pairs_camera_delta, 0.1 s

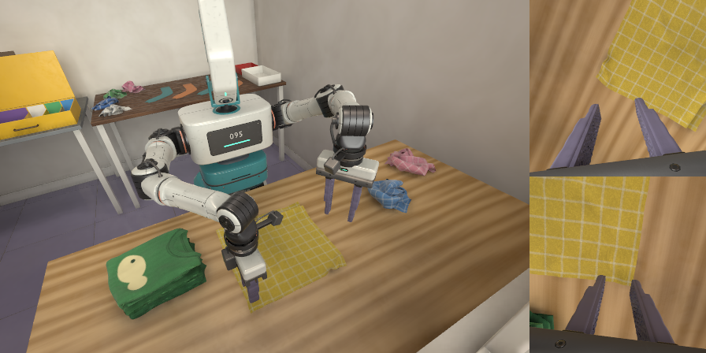R -36 276 634, 6 81 59, 42 51 -75, 36. L 197 94 681, 6 81 59, -87 -26 43, 50. Base. Camera 1450, -6 -81 -59

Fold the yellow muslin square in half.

R: position x=+0 y=+6 z=+5 rotation rx=+0.0 ry=+0.0 rz=+0.0 | L: position x=+4 y=+22 z=+8 rotation rx=+0.0 ry=+6.6 rz=+4.5 grip=-4 | base forward=+0 left=+0 turn_left=+0.0
